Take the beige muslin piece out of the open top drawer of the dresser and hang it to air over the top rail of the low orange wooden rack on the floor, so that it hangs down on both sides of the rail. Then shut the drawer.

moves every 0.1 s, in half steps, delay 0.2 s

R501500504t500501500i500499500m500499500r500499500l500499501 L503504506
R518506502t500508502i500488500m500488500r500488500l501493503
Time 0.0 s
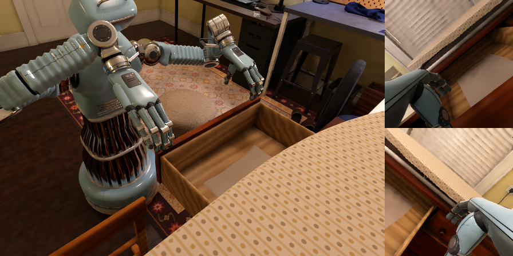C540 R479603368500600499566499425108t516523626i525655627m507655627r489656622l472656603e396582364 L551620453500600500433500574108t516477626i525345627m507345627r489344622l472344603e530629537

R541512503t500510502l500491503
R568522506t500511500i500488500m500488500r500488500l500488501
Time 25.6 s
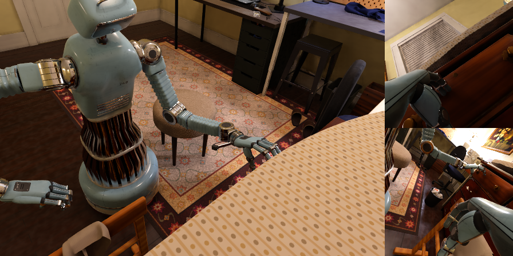C540 R390692369500600500596500527055t516553628i524625628m507624627r489625622l472628606e317611409 L574666394543557430471582549108t516477626i525345627m507345627r487342622l472344603e490683492

L512510492m499499500r501501500
L510510493
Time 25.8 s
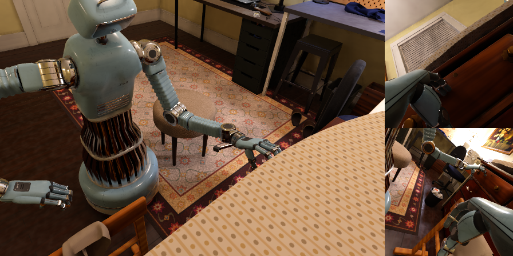C540 R390692369500600500596500527055t516553628i524625628m507624627r489625622l472628606e317611409 L575666393543557430471582549108t516477626i525345627m507345627r488342622l472344603e491682490

L509510495r501501501
L510510496m499498500
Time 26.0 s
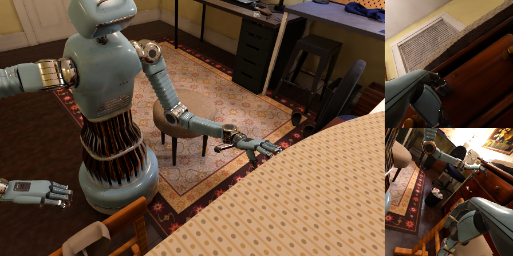C540 R390692369500600500596500527055t516553628i524625628m507624627r489625622l472628606e317611409 L576666392543557430471582549108t516477626i525345627m507346627r488342622l472344603e492682489

L509510498r500501501
L507512496
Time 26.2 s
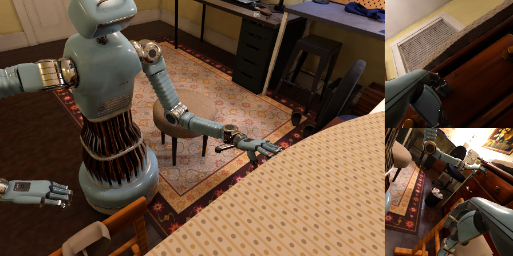C540 R390692369500600500596500527055t516553628i524625628m507624627r489625622l472628606e317611409 L577666391543557430471582549108t516477626i525345627m507346627r488343622l472344603e492682489

L509512495m499497500r500502500
hold
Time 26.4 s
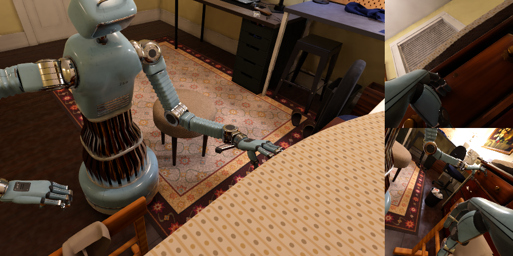C540 R390692369500600500596500527055t516553628i524625628m507624627r489625622l472628606e317611409 L577666391543557430471582549108t516477626i525345627m507346627r489343622l472344603e493681488

L509512495
L510510493
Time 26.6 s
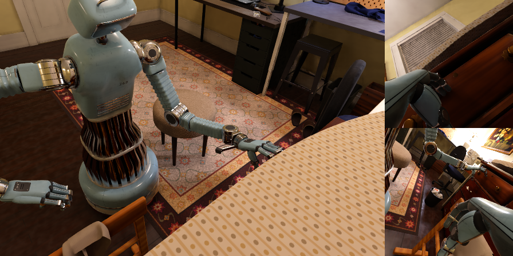C540 R390692369500600500596500527055t516553628i524625628m507624627r489625622l472628606e317611409 L577666391543557430471582549108t516477626i525345627m507346627r489343622l472344603e493681488

L510512493m499496501r500499500
Lm499495501
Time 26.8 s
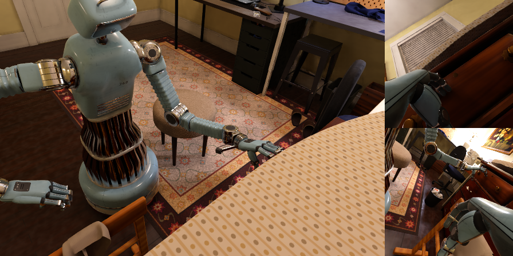C540 R390692369500600500596500527055t516553628i524625628m507624627r489625622l472628606e317611409 L577666391543556429471583548108t516477626i525345627m507346627r489345622l472344603e493681487

Lm499494501
L512512495
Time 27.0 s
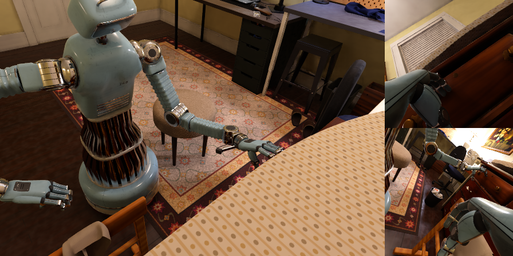C540 R390692369500600500596500527055t516553628i524625628m507624627r489625622l472628606e317611409 L577665391543556429471583548108t516477626i525345627m507347627r489345622l472344603e493681487

Lm499493500
L509514498
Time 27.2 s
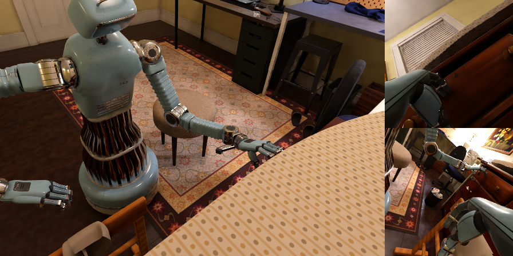C540 R390692369500600500596500527055t516553628i524625628m507624627r489625622l472628606e317611409 L577665391543556429472583548108t516477626i525345627m507347627r489344622l472344603e492681487

L500512508m498492500
L491510522m498492500
L476506541m499495499
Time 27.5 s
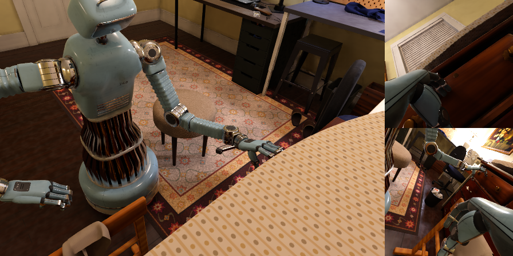C540 R389692369500600500596500527055t516553628i524625628m507624627r489625622l472628606e317611409 L577665391543556429472583548108t516477626i525345627m507347628r489344622l472344603e492681487

L465504557m501503500
L463502564501500501500m501505500
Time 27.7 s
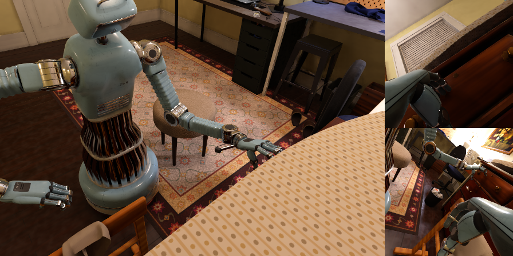C540 R390692369500600500596500527055t516553628i524625628m507624627r489625622l472628606e317611409 L576666392543557430471582549108t516477626i525345627m505340628r489344622l472344603e492682490

L463502561m501505500
L468504551
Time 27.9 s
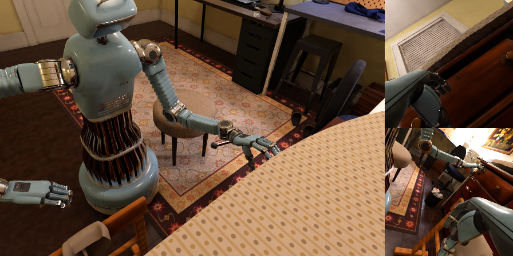C540 R390692369500600500596500527055t516553628i524625628m507624627r489625622l472628606e317611409 L572665399543558430470582549108t516477626i525345627m505340627r489344622l472344603e489684498

L479506539
L491508519
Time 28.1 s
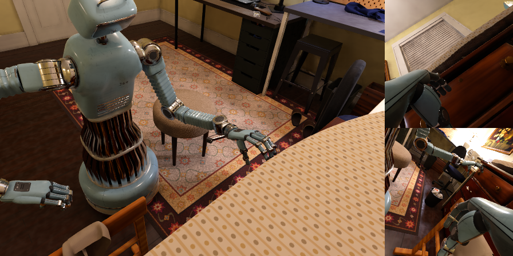C540 R390692369500600500596500527055t516553628i524625628m507624627r489625622l472628606e317611408 L567665405543558431470581550108t516477626i525345627m506344627r489344622l472344603e486685506

hold
hold
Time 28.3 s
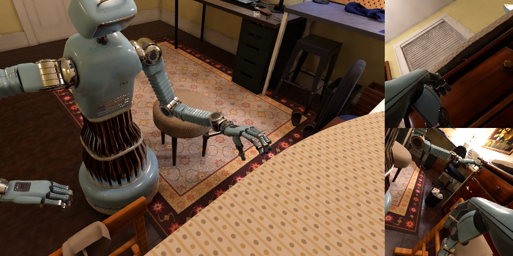C540 R390692369500600500596500527055t516553628i524625628m507624627r489625622l472628606e317611408 L564664410543558431470581550108t516477626i525345627m506344627r489344622l472344603e484686510

hold
hold
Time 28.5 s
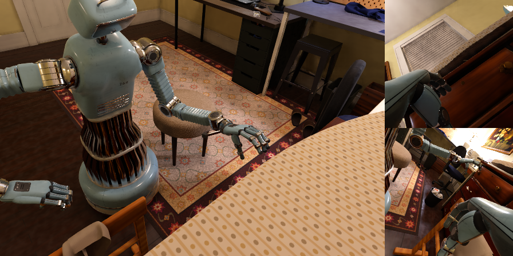C540 R390692369500600500596500527055t516553628i524625628m507624627r489625622l472628606e317611409 L564664410542558431470581550108t516477626i525345627m506344627r489344622l472344603e483686511

hold
L503508500
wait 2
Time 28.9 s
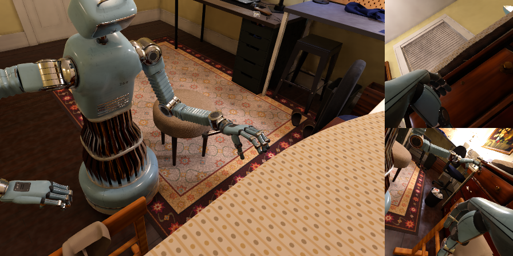C540 R390692369500600500596500527055t516553628i524625628m507624627r489625622l472628606e317611409 L564664410542558430470581550108t516477626i525345627m506344627r489344622l472344603e483686511

hold
hold
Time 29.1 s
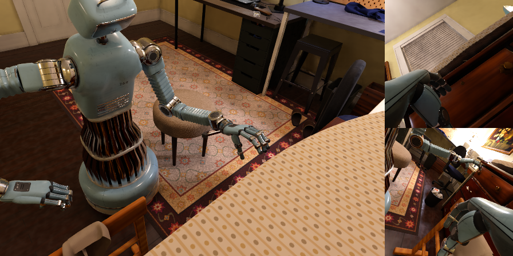C540 R390692369500600500596500527055t516553628i524625628m507624627r489625622l472628606e317611409 L564664410542558430470581550108t516477626i525345627m506344627r489344622l472344603e483686511

hold
hold
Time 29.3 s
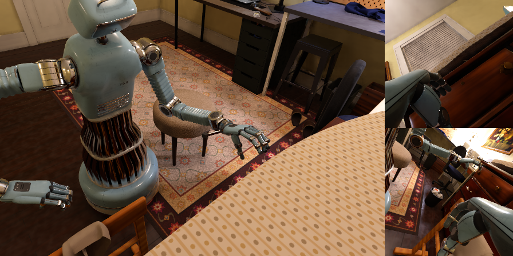C540 R390692369500600500596500527055t516553628i524625628m507624627r489625622l472628606e317611409 L564664410542558430470581550108t516477626i525345627m506344627r489344622l472344603e483686511

hold
hold
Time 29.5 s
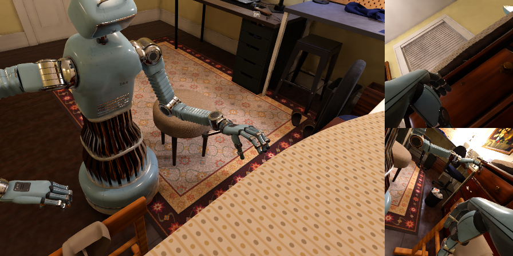C540 R390692369500600500596500527055t516553628i524625628m507624627r489625622l472628606e317611409 L564664410542558430470581550108t516477626i525345627m506344627r489344622l472344603e483686511

hold
hold
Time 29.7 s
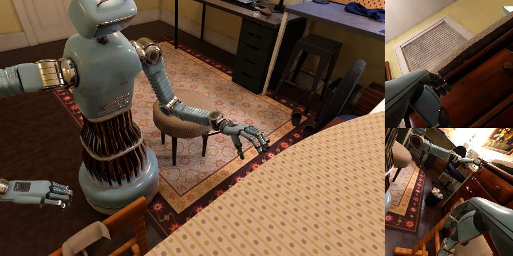C540 R390692369500600500596500527055t516553628i524625628m507624627r489625622l472628606e317611409 L564664410542558430470581550108t516477626i525345627m506344627r489344622l472344603e483686511

hold
hold
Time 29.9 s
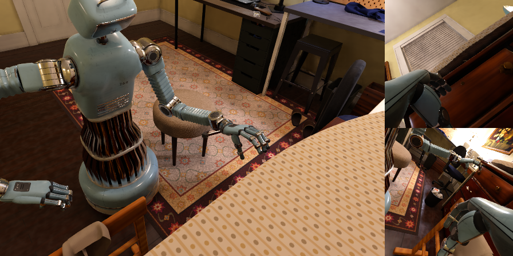C540 R390692369500600500596500527055t516553628i524625628m507624627r489625622l472628606e317611409 L564664410542558430470581550108t516477626i525345627m506344627r489344622l472344603e483686511

done
